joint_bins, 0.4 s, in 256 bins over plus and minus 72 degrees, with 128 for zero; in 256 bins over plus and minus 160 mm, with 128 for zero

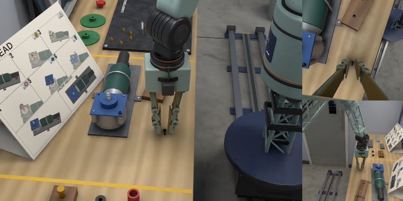R joints -48 45 110 0 25 130, 523 543 24, 0 0 -100, -99 -13 0, 22. Torso joints 164. Camera 485 1420 889, 7 -75 -66, -100 -9 0

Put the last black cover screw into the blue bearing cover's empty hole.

132 128 127 146 131 108 31 128
